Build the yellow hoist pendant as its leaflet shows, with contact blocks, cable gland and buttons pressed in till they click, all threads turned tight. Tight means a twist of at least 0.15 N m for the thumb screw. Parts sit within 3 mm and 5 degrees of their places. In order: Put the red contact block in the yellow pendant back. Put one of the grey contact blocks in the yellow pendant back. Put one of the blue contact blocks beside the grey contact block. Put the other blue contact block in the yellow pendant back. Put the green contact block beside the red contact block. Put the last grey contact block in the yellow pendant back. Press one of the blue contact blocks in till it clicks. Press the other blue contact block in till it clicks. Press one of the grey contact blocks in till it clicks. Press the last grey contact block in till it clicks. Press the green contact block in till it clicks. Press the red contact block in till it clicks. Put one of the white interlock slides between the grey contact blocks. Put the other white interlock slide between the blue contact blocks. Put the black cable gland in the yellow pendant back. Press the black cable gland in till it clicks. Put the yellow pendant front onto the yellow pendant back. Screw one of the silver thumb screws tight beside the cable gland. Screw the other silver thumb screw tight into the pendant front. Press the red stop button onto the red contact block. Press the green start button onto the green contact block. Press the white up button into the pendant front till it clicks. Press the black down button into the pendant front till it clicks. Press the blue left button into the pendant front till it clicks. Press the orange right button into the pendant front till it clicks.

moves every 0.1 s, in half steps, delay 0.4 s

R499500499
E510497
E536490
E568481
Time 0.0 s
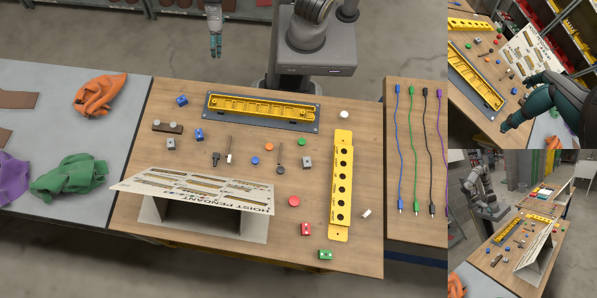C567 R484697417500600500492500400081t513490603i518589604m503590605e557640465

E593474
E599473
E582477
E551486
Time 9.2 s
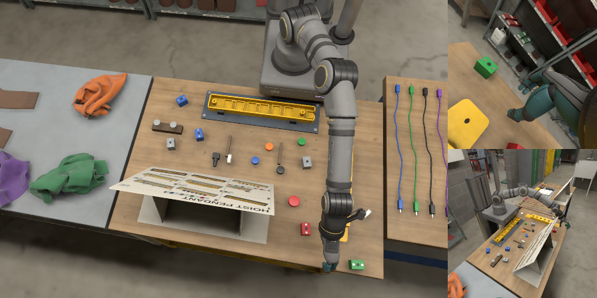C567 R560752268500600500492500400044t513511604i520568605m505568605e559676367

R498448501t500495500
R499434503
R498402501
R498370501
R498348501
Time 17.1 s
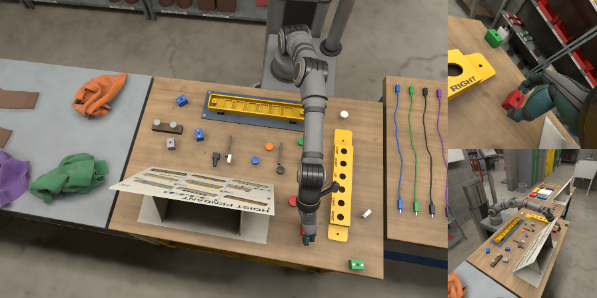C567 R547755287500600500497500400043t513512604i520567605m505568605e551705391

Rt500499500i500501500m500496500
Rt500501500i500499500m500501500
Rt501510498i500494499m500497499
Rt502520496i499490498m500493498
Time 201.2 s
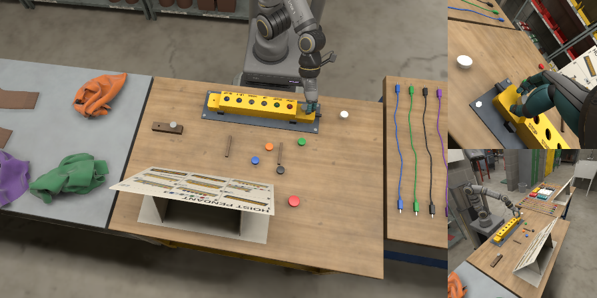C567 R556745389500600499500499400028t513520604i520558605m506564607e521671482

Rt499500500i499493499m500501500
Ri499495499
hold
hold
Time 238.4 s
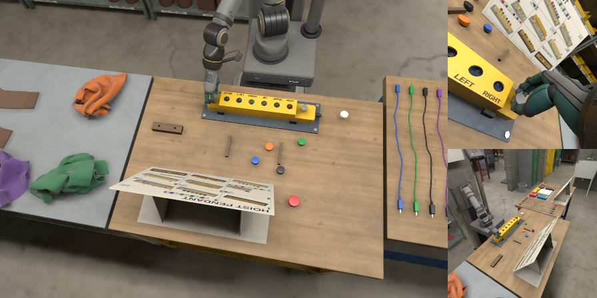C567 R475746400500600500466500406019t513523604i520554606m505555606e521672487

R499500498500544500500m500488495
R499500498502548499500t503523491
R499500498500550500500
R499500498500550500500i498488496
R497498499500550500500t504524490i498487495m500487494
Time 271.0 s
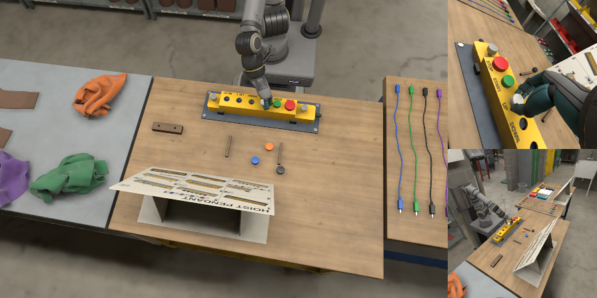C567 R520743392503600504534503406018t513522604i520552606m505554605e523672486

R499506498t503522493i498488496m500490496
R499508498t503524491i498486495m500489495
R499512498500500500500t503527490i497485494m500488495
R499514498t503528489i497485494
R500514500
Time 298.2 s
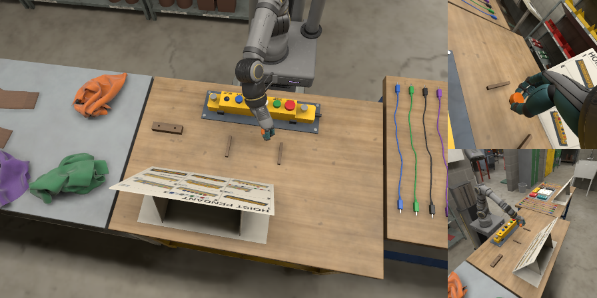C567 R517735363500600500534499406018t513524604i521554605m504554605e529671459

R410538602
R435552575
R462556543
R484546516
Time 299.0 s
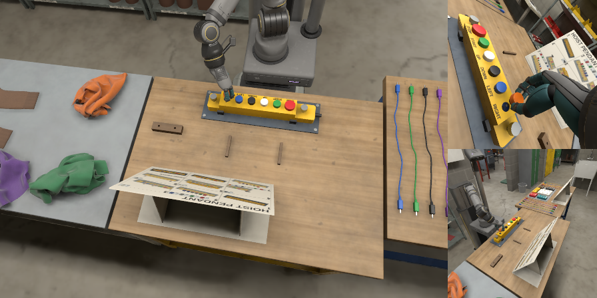C567 R487737397501600501534501406018t513524604i521554605m504554605e523671478

R499500498
hold
hold
hold
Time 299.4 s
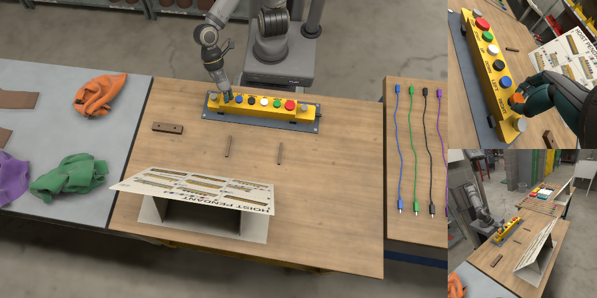C567 R487741398501600502534501406018t513524604i521554605m504554605e523670477

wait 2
R500502500498500501500
R498504501t501523492i497487496
R498506501
R497508499498500501500
R499512498
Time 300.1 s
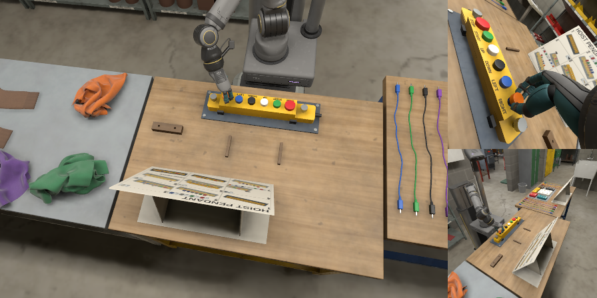C567 R487741397501600502534502406018t513524604i521554605m504554605e523670476

R499514498
R500512500
hold
hold
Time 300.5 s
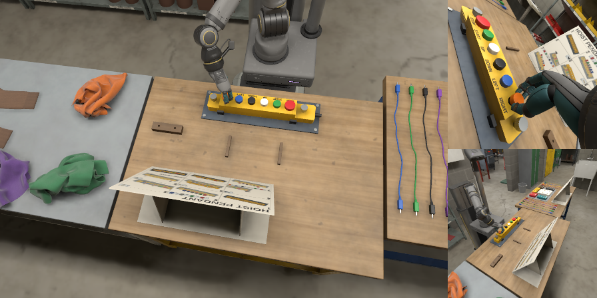C567 R486742398500600501534501406018t512523604i520554605m504554605e523670477

R497510499
hold
hold
R497504499
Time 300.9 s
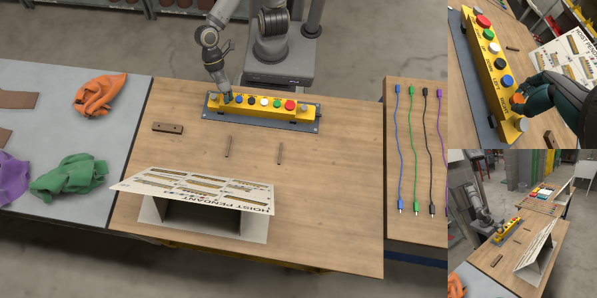C567 R487743398500600500534500406018t512523604i520554605m504554605e523670477

R497498499
R497494499
R499490498
hold
R500494500
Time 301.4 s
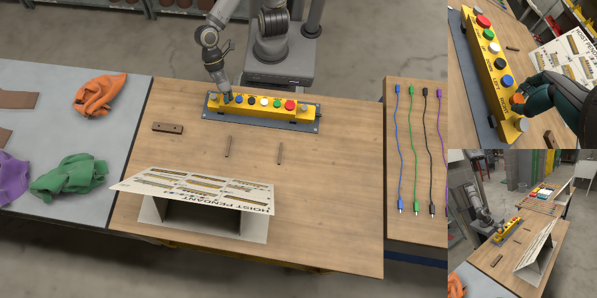C567 R487742398500600500534500406018t512523604i520554605m504554605e523670477

Rt504523492m501488496
hold
hold
hold
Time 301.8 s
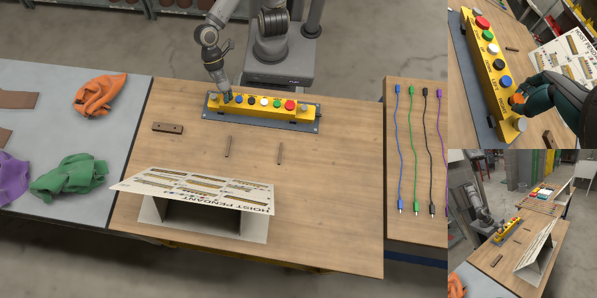C567 R486741398500600501534501406018t511523604i520554605m504554605e523670477

hold
hold
R501500497
R501502497498500501500
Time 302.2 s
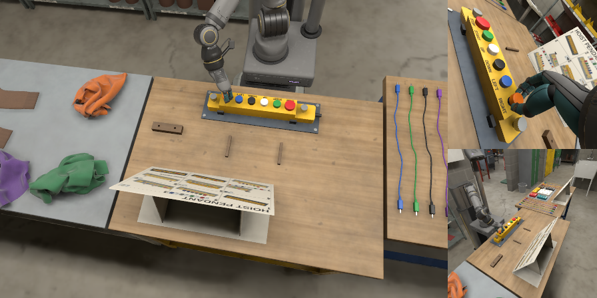C567 R486741398500600501534501406018t512523604i520554605m506554606e523670477

R501506497
R500508500
R500512500
R500514500
R499512498
hold
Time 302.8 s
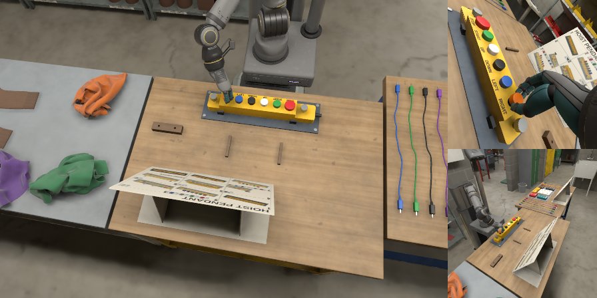C567 R487742397500600500534500406018t513523604i520554605m506554606e522670478

hold
hold
R499506498
R500512500
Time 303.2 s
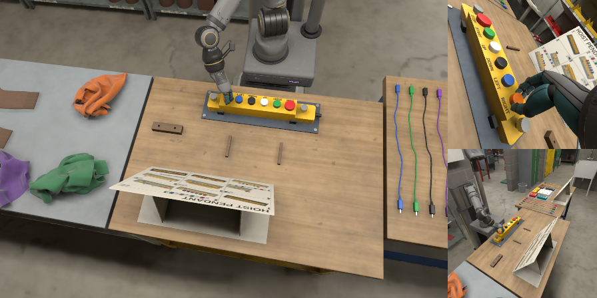C567 R487744397500600500534500406018t513523604i520554605m506554606e522670477

R500516500
hold
R499506498
R500500500
R500498500
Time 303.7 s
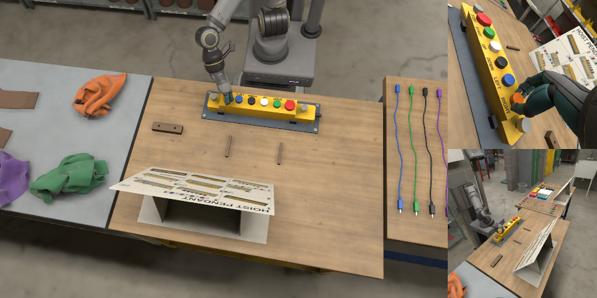C567 R487744397500600499534500406018t513523604i520554605m506554606e523670477

Rt504524491m499489495
hold
hold
Rt502512497i498494498m500494498
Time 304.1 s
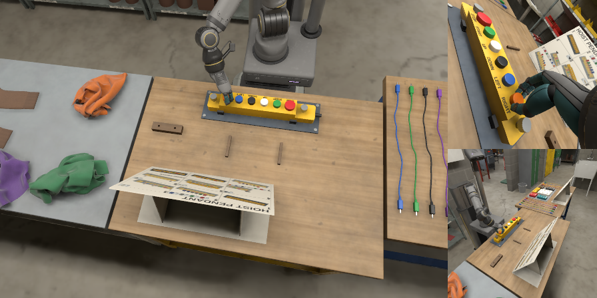C567 R487744397500600500534500406018t513523604i520554605m506554606e523670476

Rt500499500i500499500m501500500
Ri500501500m500501500
Rt500499500i500502500m500502500
Rt500499500i500502500m500502500
Rt500498500i500503500m500503500
R499500498t500492500i500508500m500510500
Rt500488500i500513500m500514500
Rt500484500i500517500m500517500
hold
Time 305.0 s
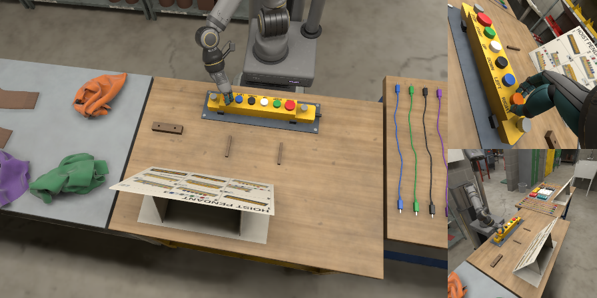C567 R487744398500600500534500406024t512520605i520557605m506556606e523670477

hold
hold
hold
hold
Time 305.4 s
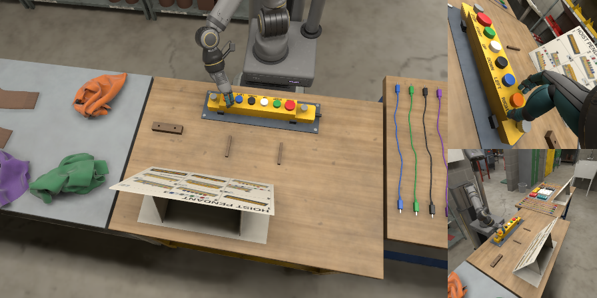C567 R487744397500600500534500406051t512508605i521571606m506572606e523670477

R499486498
R497462499
R485434501
R461412505
R428416512
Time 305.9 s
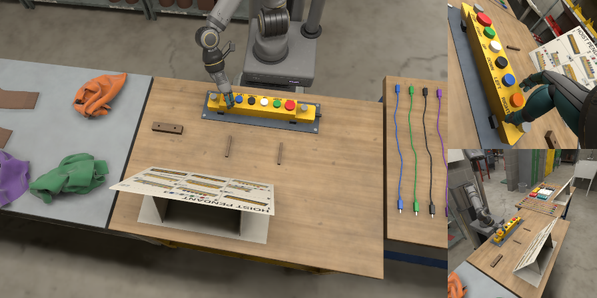C567 R487744397500600500534500406060t512503605i521576605m506576606e523670477

R396440516
R377462518
R369472519
R383470516
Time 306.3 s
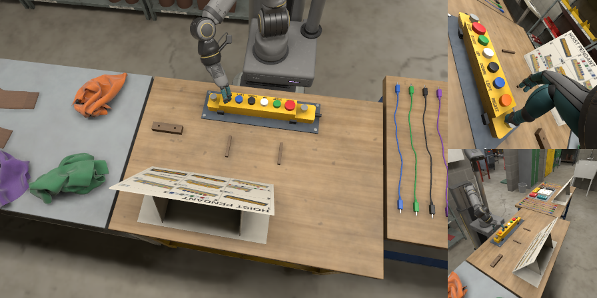C567 R483733398500600500534500406061t512503605i521576605m506576606e523671479

R410462514
R442464509
hold
R489490499
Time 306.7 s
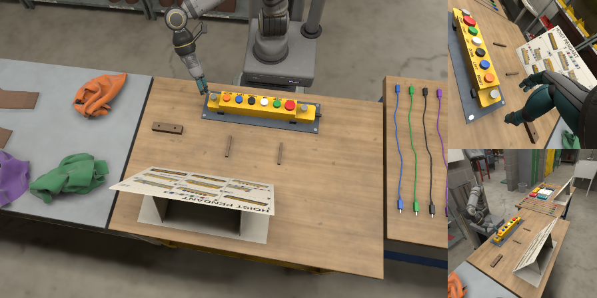C567 R463725401500600500534500406061t512503605i521576605m506576606e523671460

hold
hold
hold
hold
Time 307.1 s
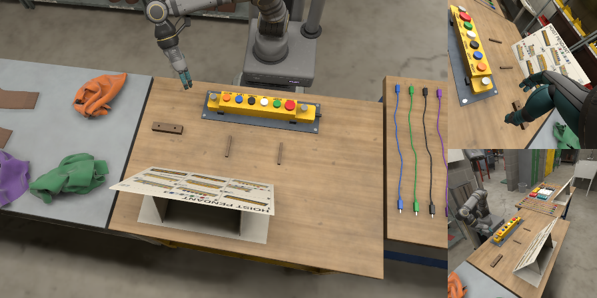C567 R454720403500600500535500406061t512503605i521576605m506576606e517676448

hold
hold
hold
hold
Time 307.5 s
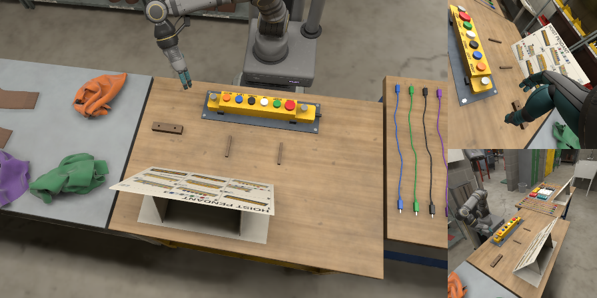C567 R454720403500600500534500406061t512503605i521576605m506576606e517676447

hold
hold
hold
hold
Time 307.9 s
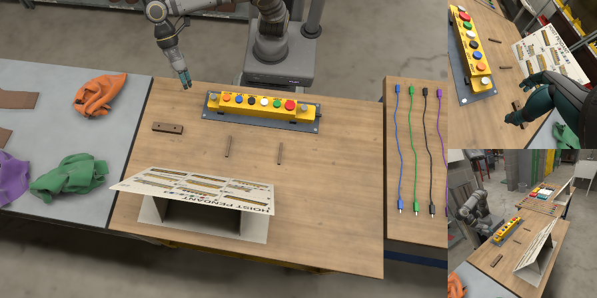C567 R454720403500600500534500406061t512503605i521576605m506576606e517676447

done
